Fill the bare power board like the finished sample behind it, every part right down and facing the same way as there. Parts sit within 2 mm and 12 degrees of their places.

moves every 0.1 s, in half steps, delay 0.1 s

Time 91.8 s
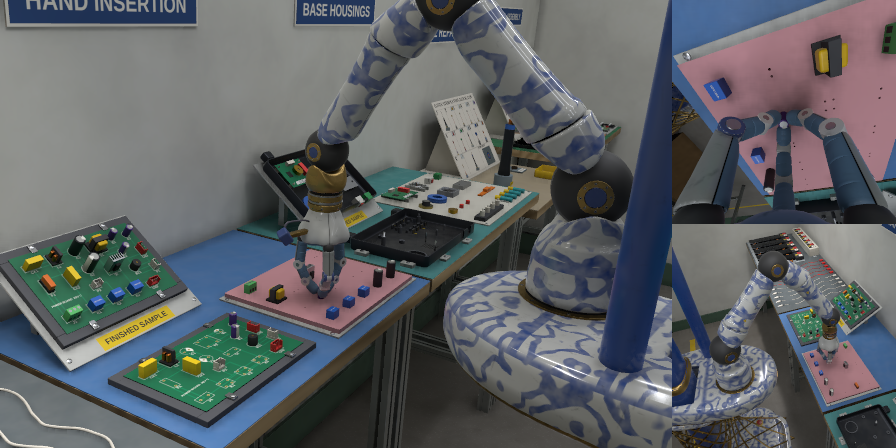C518 R497622527501600499475501597009t500488646i510506647m489506646e538495498

R500484498
R494470494500492500500
R485460487500482500500
R469462471500464500500
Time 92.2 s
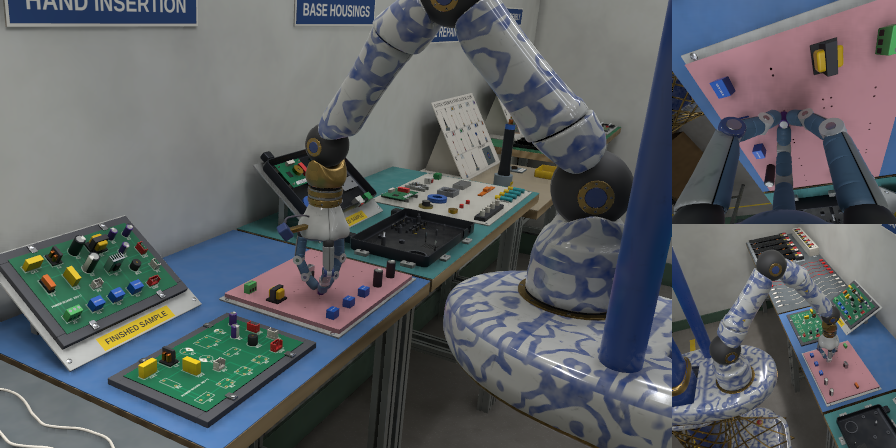C518 R497618526501600499471501596009t500488646i510506647m489506647e540492496

R452468456500448500500
R442482446498434500500
R433494439498424500500
R431500437500420500500
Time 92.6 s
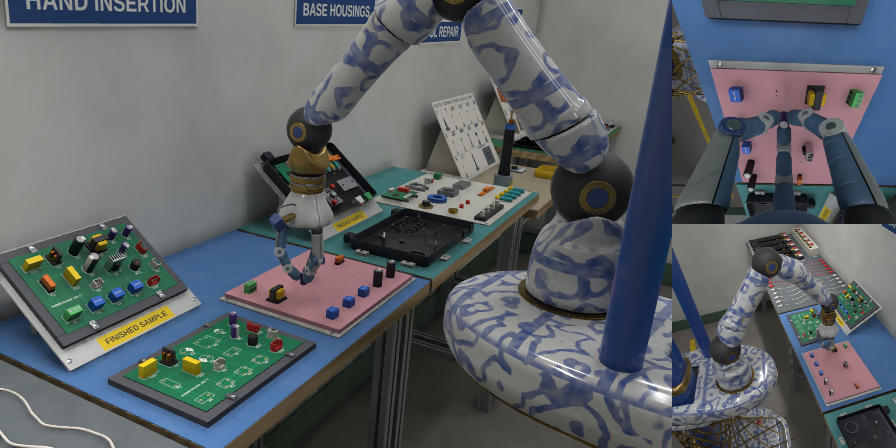C518 R487612517501600499435501576009t500488646i510506647m489506647e539493494

R429500435500420502500
R429500435500420502500
R431502437500422500500e467530487
R433508439498424500500e463534488
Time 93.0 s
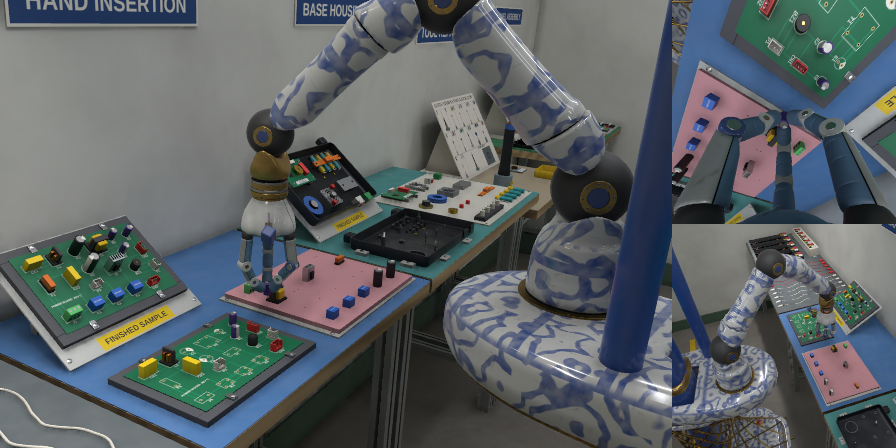C518 R472612503501600500404501528009t500488646i510506647m489506647e532499491

R437514441498428500500e464538492
R450524454500442502500
R465532467500458502500
R479528481500478502500
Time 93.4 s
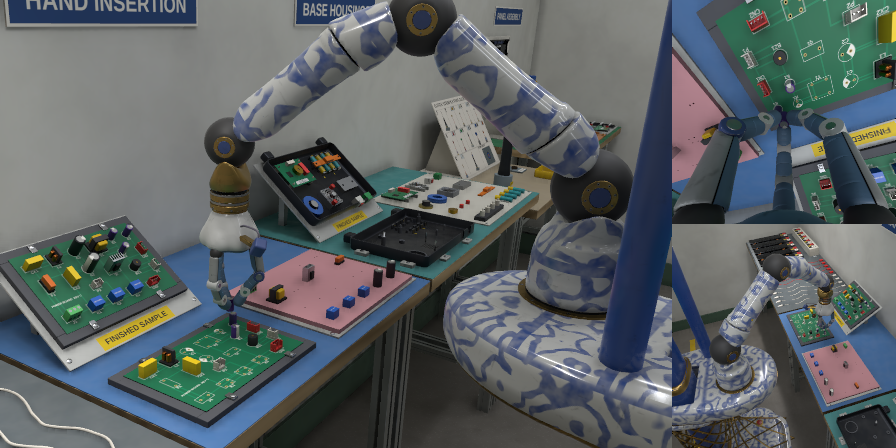C518 R460616492501600500402501480009t500488646i510506647m489506647e525507490

R492518492500492502500
R500508498
hold
R500500500498500500500
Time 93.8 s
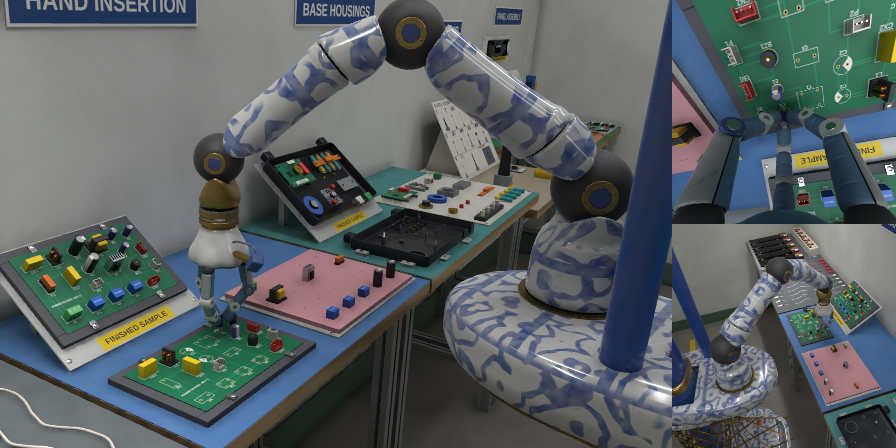C518 R458620490500600500404500474009t500488646i510506647m489506647e524508490

hold
R500500500500500500500
hold
hold
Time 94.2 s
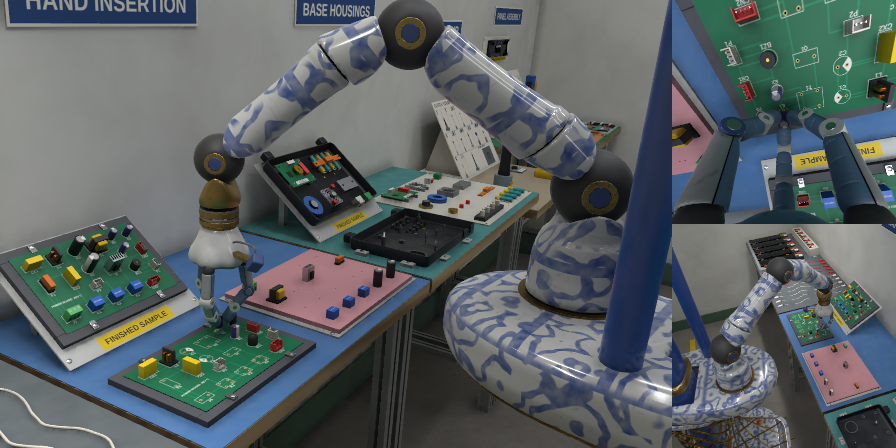C518 R458620490500600499404500474009t500488646i510506647m489506647e524509490

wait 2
R500502500
R498504502
R498508502t500503499m504497498
R500508500
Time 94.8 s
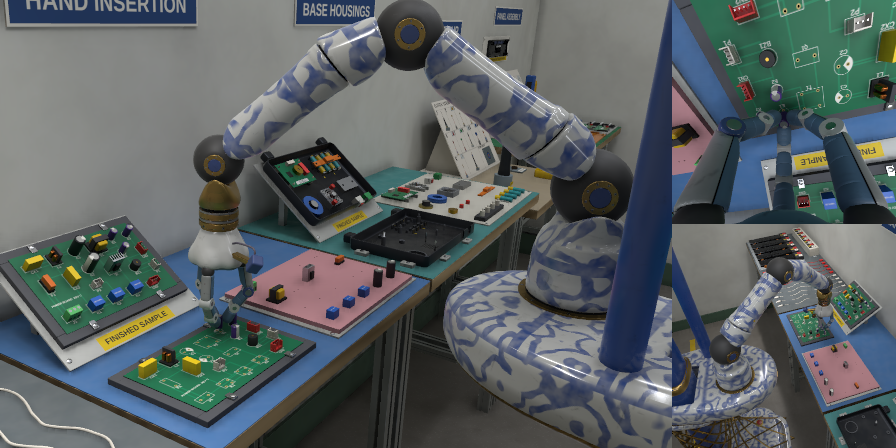C518 R458621490500600499404500474009t500488646i510506647m489506647e523509490

hold
hold
hold
hold
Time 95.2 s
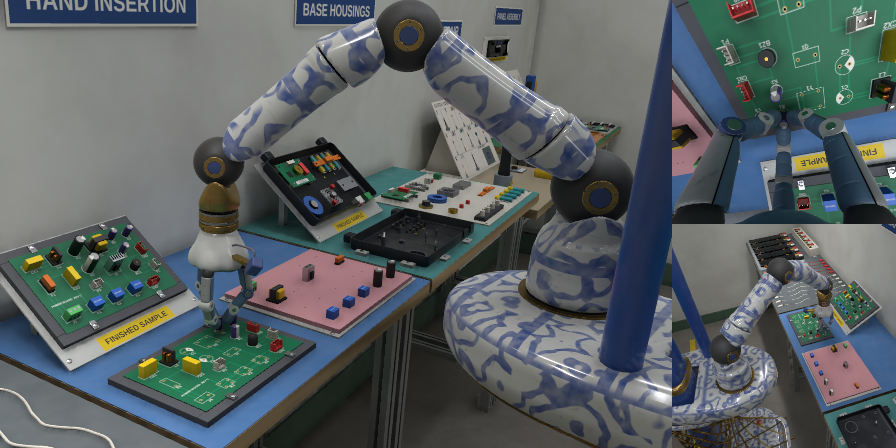C518 R458621490500600499404500474009t500488647i510506647m489506647e523509490

hold
hold
R502498500
R502494500
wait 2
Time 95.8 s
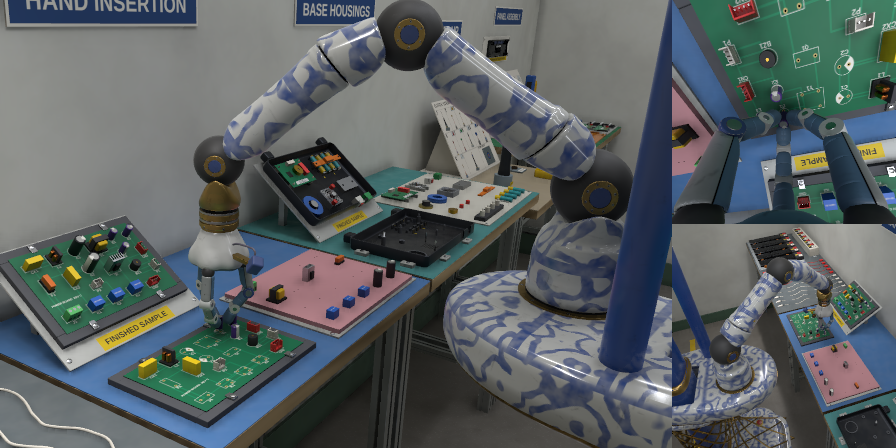C518 R458620490500600499404500474009t500487647i510506647m489506647e524509490

R500504500
R500508500
hold
hold
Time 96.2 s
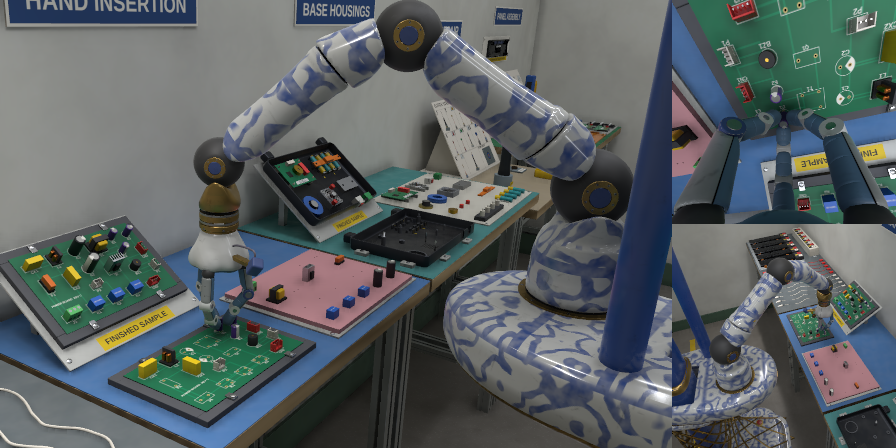C518 R458622490500600499404500474009t500487647i510506647m489506647e523510490

hold
R500502500
R500504498i497498499
Rt500501500i499499500m501499500
Rt500499500i501500500m499500500
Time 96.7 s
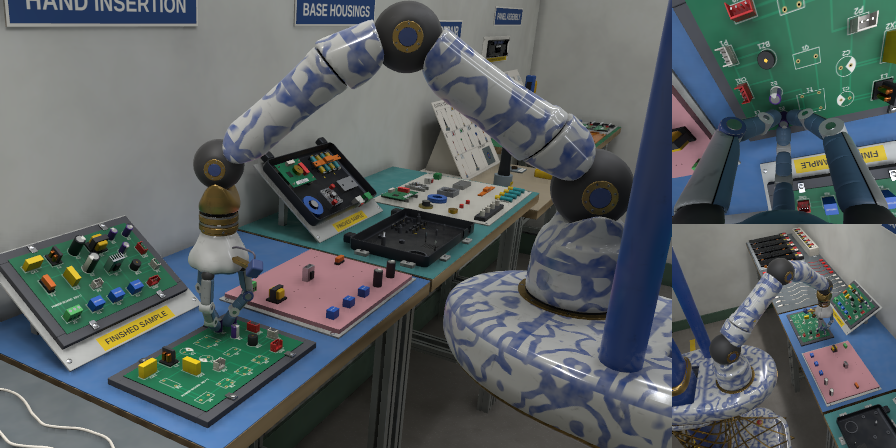C518 R458622490500600499404500474009t500487647i511506647m489506647e523510490

Rt500498500i501501500m499501500
Rt500498500i502501500m498501500
Rt500497500m498501500
Rt500498500i502501500
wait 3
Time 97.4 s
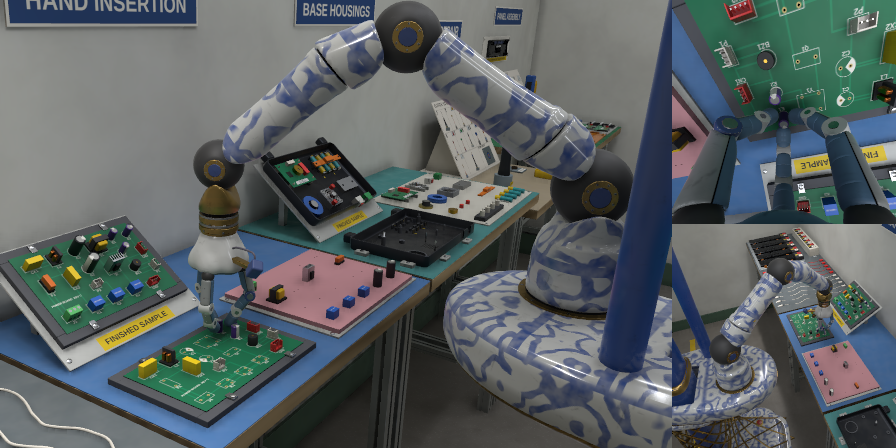C518 R458622490500600499404500474016t500484647i513508647m486507647e523510490

R500488500i500500499
R502474502
R506458510500498500500
R513450523t500498500i502501500m498502500
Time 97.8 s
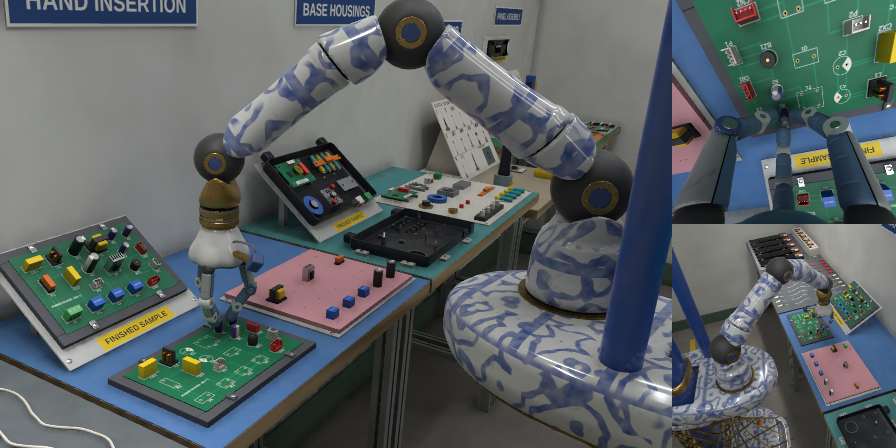C518 R459617491500600499404500473016t500484647i513508646m486507647e525507490

R528460545500494500500t500496499i505503500m496503499
R539476566500492500500
R550490584500490500500t500497500
R558496594500488498500
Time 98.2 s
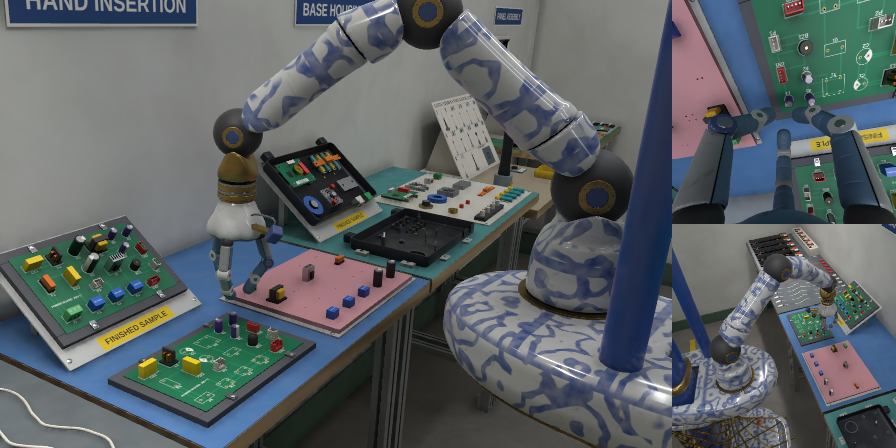C518 R466611504499600499405499468025t500480646i518510646m483510646e532500497

R560500599500486498500
R560500599500486498500
R560500599500488500500
R562500599500488500500
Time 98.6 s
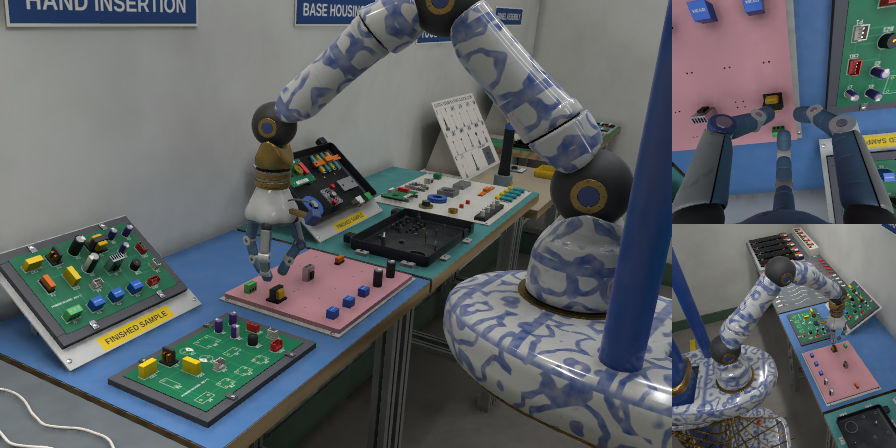C518 R478611525500600499409499459026t500479647i518511646m482510646e539497508

R558502596502488498500
R554504590502488498500
R543514570500490500500
R532520551500494500500
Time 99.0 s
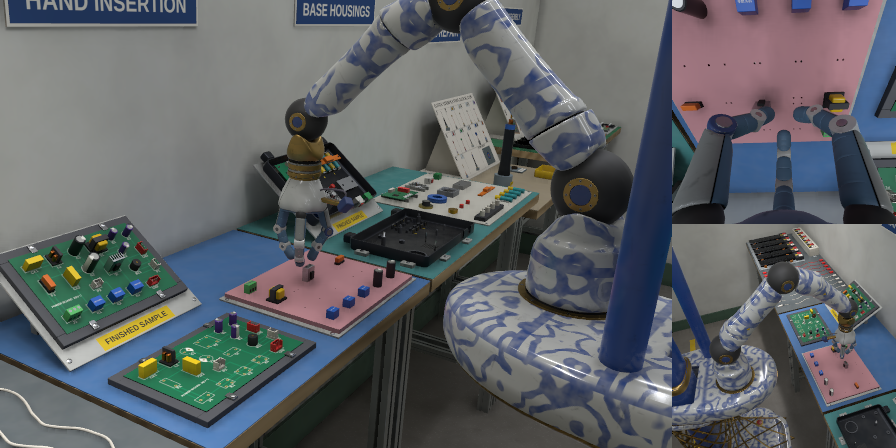C518 R489613543500600499413499451026t500479647i518511646m482510646e545497517

R517518529
R507514512502498500500
hold
hold
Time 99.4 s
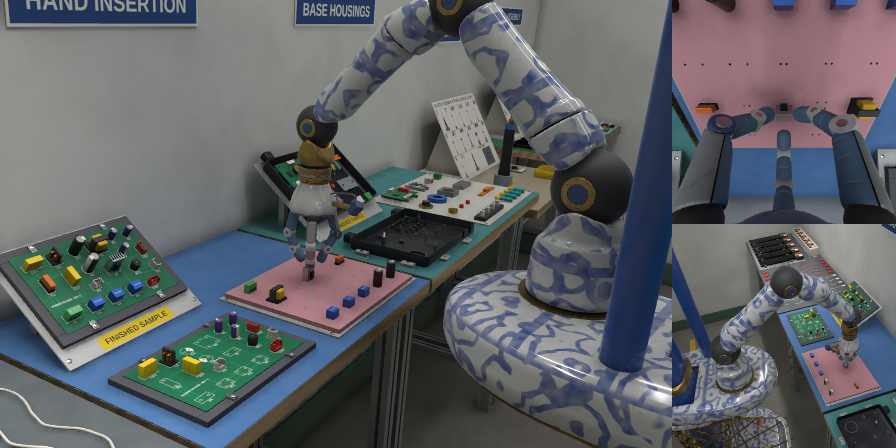C518 R491616547500600499414499450026t500479647i518511646m482510646e545498519

hold
R500512500
R500522500t500503500i498499500m501499500
R500522500t500505500i496498500m503498500
